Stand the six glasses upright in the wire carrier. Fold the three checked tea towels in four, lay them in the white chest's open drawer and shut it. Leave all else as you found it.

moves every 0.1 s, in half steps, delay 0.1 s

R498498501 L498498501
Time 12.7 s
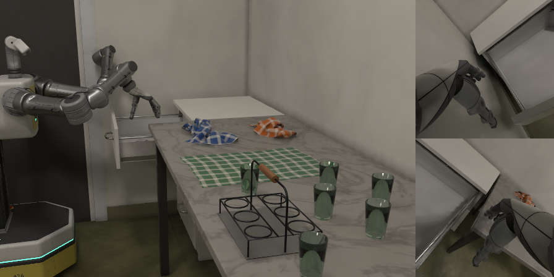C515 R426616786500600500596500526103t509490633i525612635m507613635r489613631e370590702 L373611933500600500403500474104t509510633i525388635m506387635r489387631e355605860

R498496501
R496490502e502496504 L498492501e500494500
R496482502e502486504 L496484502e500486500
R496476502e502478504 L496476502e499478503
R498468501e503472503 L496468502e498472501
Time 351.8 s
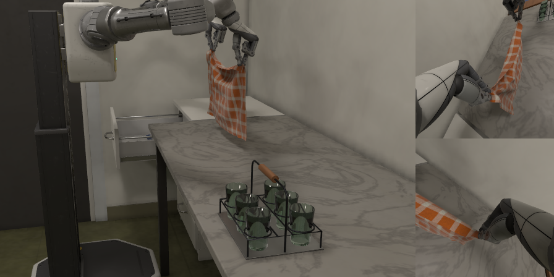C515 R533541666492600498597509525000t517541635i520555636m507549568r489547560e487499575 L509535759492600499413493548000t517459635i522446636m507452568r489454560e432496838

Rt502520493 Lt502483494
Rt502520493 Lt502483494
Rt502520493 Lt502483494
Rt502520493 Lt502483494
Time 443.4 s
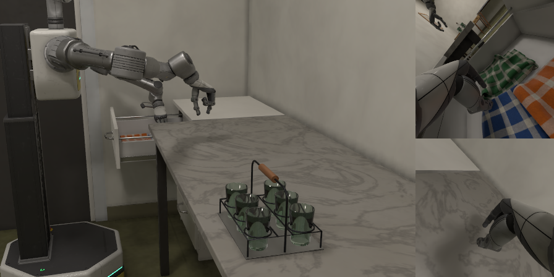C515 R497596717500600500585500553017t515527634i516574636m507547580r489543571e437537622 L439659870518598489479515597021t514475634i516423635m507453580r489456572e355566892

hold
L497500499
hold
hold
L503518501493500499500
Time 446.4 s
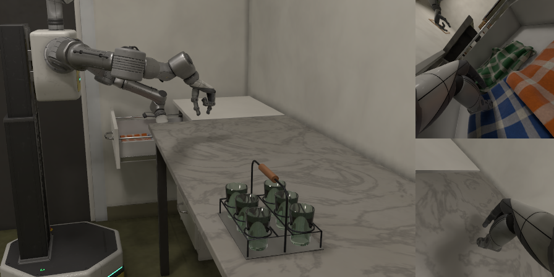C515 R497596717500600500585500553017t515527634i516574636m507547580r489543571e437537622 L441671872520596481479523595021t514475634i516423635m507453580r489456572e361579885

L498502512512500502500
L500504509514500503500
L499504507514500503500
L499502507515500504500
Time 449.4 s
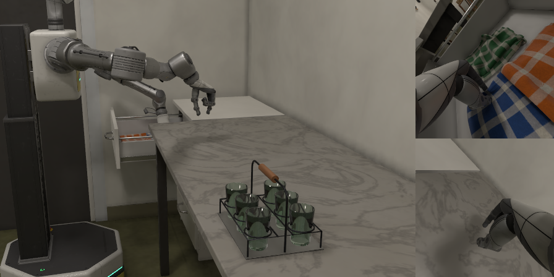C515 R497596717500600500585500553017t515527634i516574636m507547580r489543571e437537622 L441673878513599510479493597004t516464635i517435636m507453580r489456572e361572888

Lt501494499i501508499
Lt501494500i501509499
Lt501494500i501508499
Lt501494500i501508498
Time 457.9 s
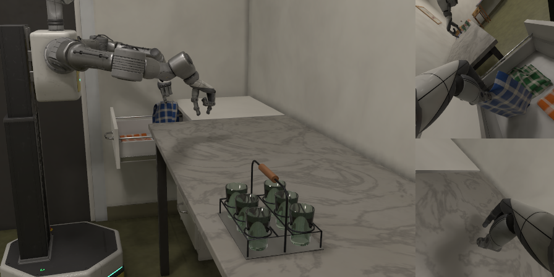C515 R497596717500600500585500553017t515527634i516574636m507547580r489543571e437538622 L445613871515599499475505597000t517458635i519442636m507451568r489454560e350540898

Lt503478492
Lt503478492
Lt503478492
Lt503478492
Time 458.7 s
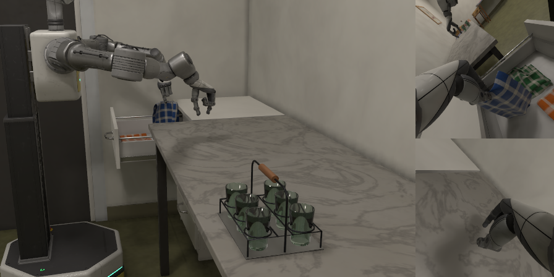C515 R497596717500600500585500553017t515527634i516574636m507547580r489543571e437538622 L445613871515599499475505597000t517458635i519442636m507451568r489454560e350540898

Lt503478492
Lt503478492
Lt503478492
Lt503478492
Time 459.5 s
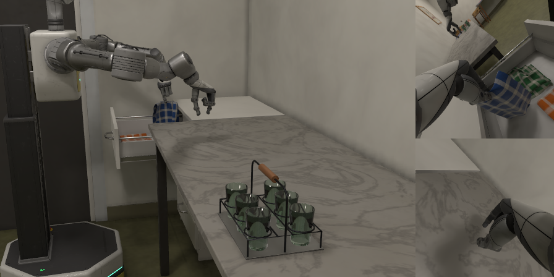C515 R497596717500600500585500553017t515527634i516574636m507547580r489543571e437538622 L445613871515599499475505597000t517458635i519442636m507451568r489454560e350540898

Lt503478492
Lt503478492
Lt503478492
Lt503478492
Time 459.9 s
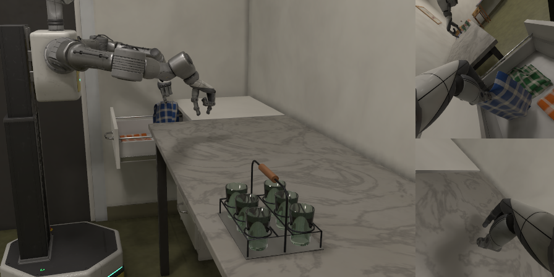C515 R497596717500600500585500553017t515527634i516574636m507547580r489543571e437538622 L445613871515599499475505597000t517458635i519442636m507451568r489454560e350540898

Lt503478492
Lt503478492
Lt503478492
Lt503478492
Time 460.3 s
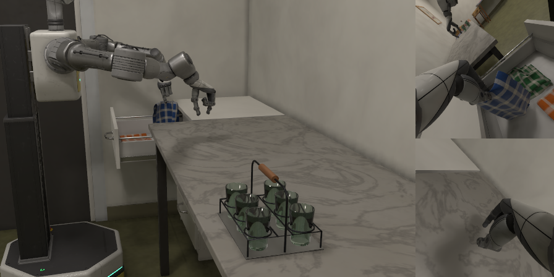C515 R497596717500600500585500553017t515527634i516574636m507547580r489543571e437538622 L445613871515599499475505597000t517458635i519442636m507451568r489454560e350540898

Lt503478492
Lt503478492
Lt503478492
L497502499t503478492
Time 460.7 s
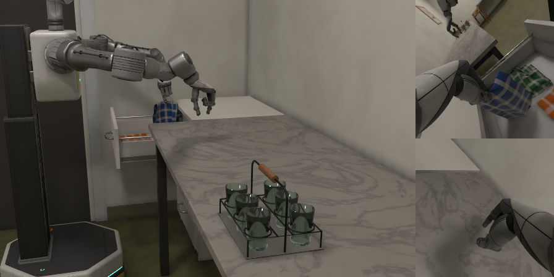C515 R497596717500600500585500553017t515527634i516574636m507547580r489543571e437538622 L445613871515599499475505597000t517458635i519442636m507451568r489454560e350540898

L498512501497500499500t503478492
L499522503t503478492
L499532507495500498500t503478492
L496536515495500498500t503478492
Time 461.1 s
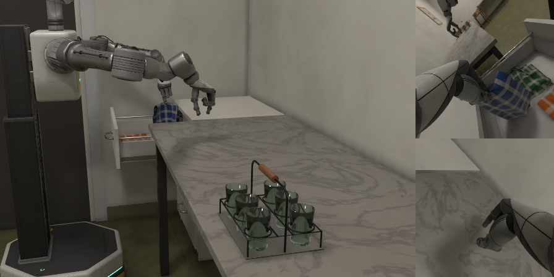C515 R497596717500600500585500553017t515527634i516574636m507547580r489543571e437538622 L445616871516599498475506597000t517458635i519442636m507451568r489454560e351542898

L493532525t503478492
L490526533497500499500t503478492e506512498
L490522533t503478492
L489522535t503478492
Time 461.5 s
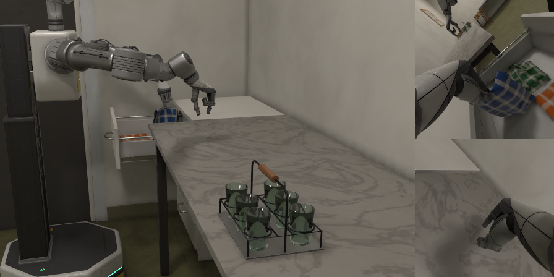C515 R497596717500600500585500553017t515527634i516574636m507547580r489543571e437538622 L444623876517598495475510596000t517458635i519442636m507451568r489454560e351546897

L489522535t503478492
L489520535t503478492
L490520537t503478492
L489520535t503478492
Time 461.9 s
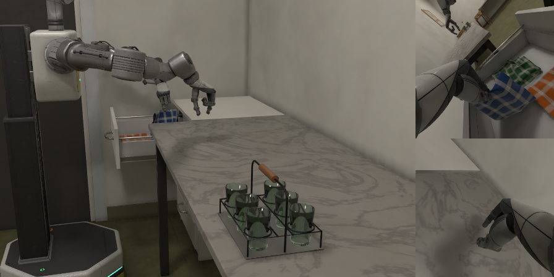C515 R497596717500600500585500553017t515527634i516574636m507547580r489543571e437538622 L442628884517598494475510596000t517458635i519442636m507451568r489454560e351549897

L489522535t503478492
L490522533503500501500t503478492
L491520530504498500500t503478492
L493518525504500500500t503478492
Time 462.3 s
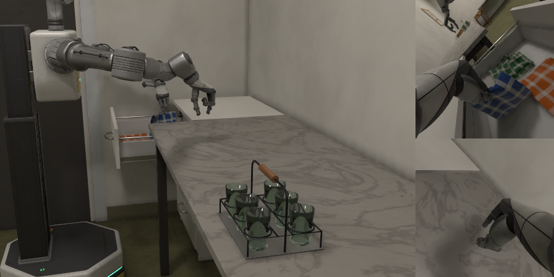C515 R497596717500600500585500553017t515527634i516574636m507547580r489543571e437538622 L440633891517598494475510596000t517458635i519442636m507451568r489454560e352553896

L493514518504500500500t503478492
L495510513t503478492
Lt503478492
L498498501t503478492
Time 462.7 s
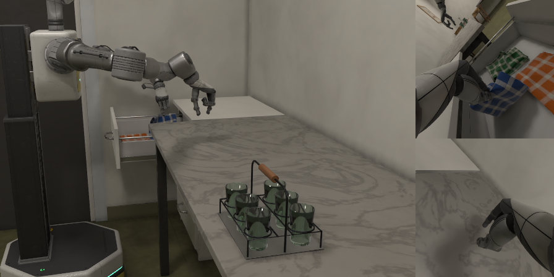C515 R497596717500600500585500553017t515527634i516574636m507547580r489543571e437538622 L439637896516599497475507596000t517458635i519442636m507451568r489454560e353555896

Lt503478492
Lt503478492
Lt503478492
Lt503478492
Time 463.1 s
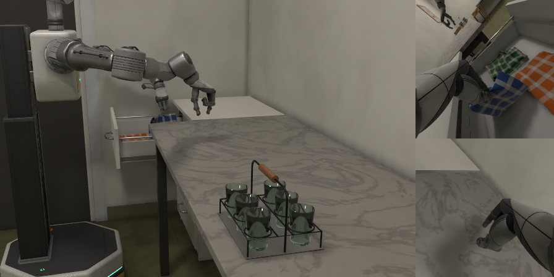C515 R497596717500600500585500553017t515527634i516574636m507547580r489543571e437538622 L439637896516599497475507596000t517458635i519442636m507451568r489454560e353555896

Lt503478492
L499496498t503478492
Lt503478492
Lt503478492
Lt503478492
Lt503478492
Lt503478492
L497502503t503478492
L494510511503500501500t503478492
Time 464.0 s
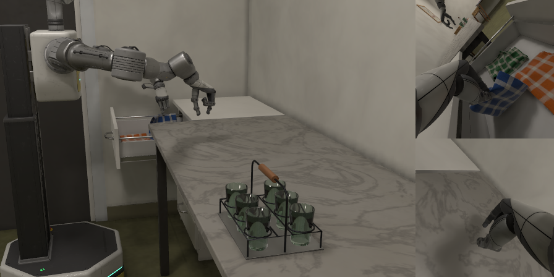C515 R497596717500600500585500553017t515527634i516574636m507547580r489543571e437538622 L439637897516599497475507596000t517458635i519442636m507451568r489454560e353554896

L492518521507500501500t503478492
L492522527510500502500t503478492e515506495
L491526530510500502500t503478492e522508495
L491528530510502502500t503478492
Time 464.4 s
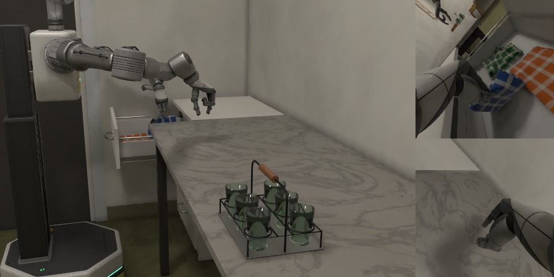C515 R497596717500600500585500553017t515527634i516574636m507547580r489543571e437538622 L437641902515599502475502597000t517458635i519442636m507451568r489454560e354556895

L490530528512500503500t503478492
L490530526515500504500t503478492
L491530526517500504500t503478492
L493530525517500504500t503478492
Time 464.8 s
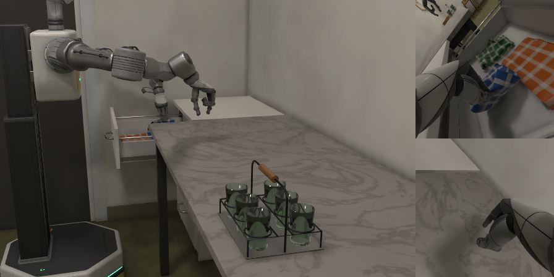C515 R497596717500600500585500553017t515527634i516574636m507547580r489543571e437537622 L435648909512599510475493597000t517458635i519442636m507451568r489454560e356558894

L493532523517500504500t503478492
L494534520519500503500t503478492
L493536518519500505500t503478492
L492536517519500505500t503478492
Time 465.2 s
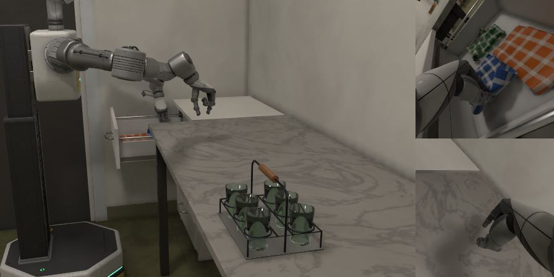C515 R497596717500600500585500553017t515527634i516574636m507547580r489543571e437537622 L434656914509597522476480595000t517458635i519442636m507451568r489454560e358561893

L494534516519500503500t503478492
L494532511517500504500t503478492
L497528508514500503500t503478492
L497520503512500502500t503478492
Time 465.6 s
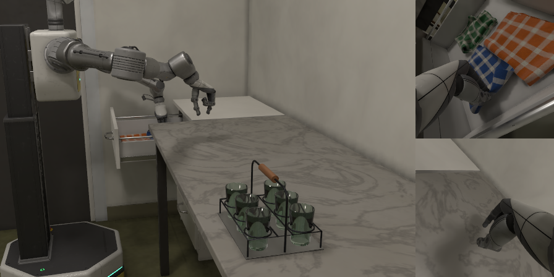C515 R497596717500600500585500553017t515527634i516574636m507547580r489543571e437537622 L433664918506594534477468592000t517458635i519442636m507451568r489454560e359564892

L496510502507500501500t503478492
Lt503478492
Lt503478492
Lt503478492
Lt503478492
Lt502483494i502517494m500500501r500500501
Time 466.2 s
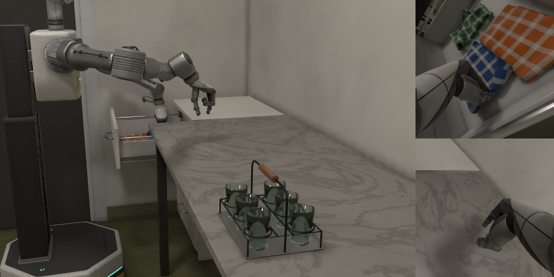C515 R497596717500600500585500553017t515527634i516574636m507547580r489543571e437537622 L433666919505592538477464590000t517458635i519442636m507451568r489454560e360565891

Lt500496497i500503498m500501506r500501506
Lt498509498i497487500m500502509r500503508
Lt498512499i497485499m500500507r500501506
Lt498513500i497485499m500500506r500501506
Lt499506500i499494499m500501504
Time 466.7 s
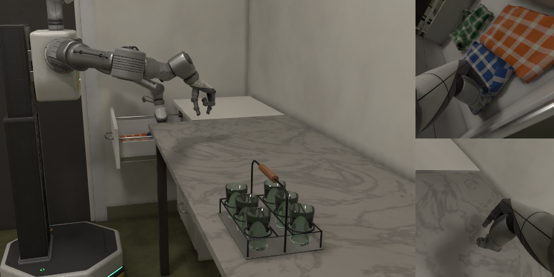C515 R497596717500600500585500553017t515527634i516574636m507547580r489543571e437537622 L433666919505592538477464590005t516465634i517434636m507453576r489456567e360565891

Li500499500m500500502
Lt500499500m500500501
L498486501503500501500e505488502
L495470504507500501500
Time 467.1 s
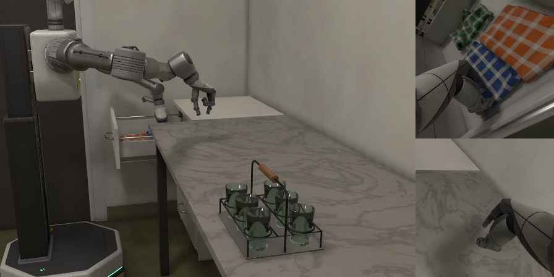C515 R497596717500600500585500553017t515527634i516574636m507547580r489543571e437537622 L433666919505592538477464590014t515471634i516428635m507453579r489456571e360565891

L494450502
L494438496
L496432491
L498430486497498499500
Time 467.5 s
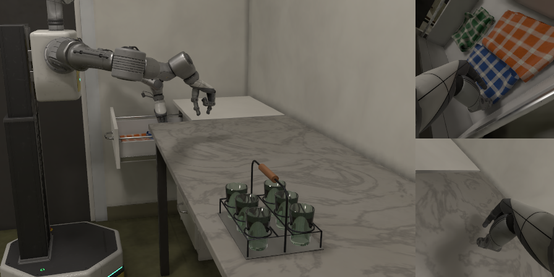C515 R497596717500600500585500553017t515527634i516574636m507547580r489543571e437537622 L432657919505591541477461589014t515470634i516428635m507453580r489456571e356558894

L495434478496496502500
L492436471497494503500
L489440465495492504500e491458508
L489440464496492506500
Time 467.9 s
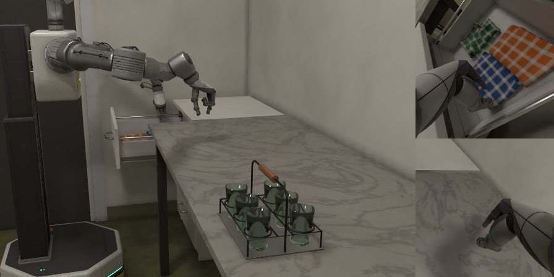C515 R497596717500600500585500553017t515527634i516574636m507547580r489543571e437538622 L431643915503592540475462589014t515470634i516428635m507453580r489456571e351549897

L490440463496492506500
L490442461496492506500
L490446463496492506500
L490450467496492506500
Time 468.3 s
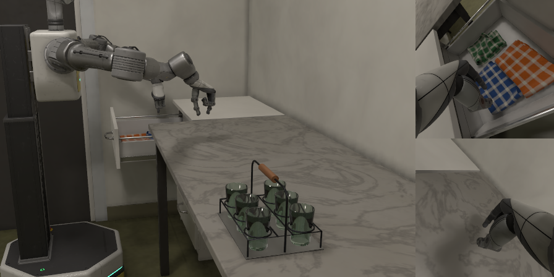C515 R497596717500600500585500553017t515527634i516574636m507547580r489543571e437538622 L429631907498593538471463588014t515470634i516428635m507453580r489456571e347540898

L492458473497492503500
L493466479497494503500
L494480487
hold
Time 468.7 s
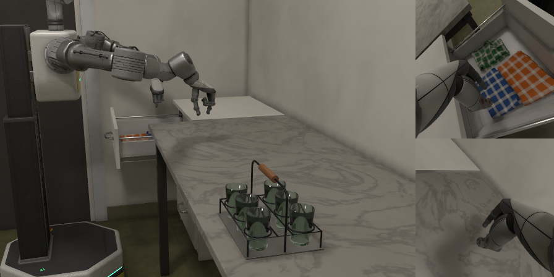C515 R497596717500600500585500553017t515527634i516574636m507547580r489543571e437538622 L427622901493593536468464587014t515470634i516428635m507453580r489456571e345535899

hold
hold
hold
L503500488499492498500
L509502474497482497500t500501500i500499500
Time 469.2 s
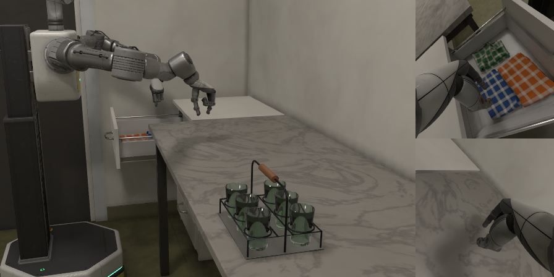C515 R497596717500600500585500553017t515527634i516574636m507547580r489543571e437538622 L427622901492593535468464588014t515470634i516428635m507453580r489456571e345534899

L514506463494474496500
L516508456492468497500t500502500i500499500
L517510453492466497500
L519508453494464496500t500502500i500499500
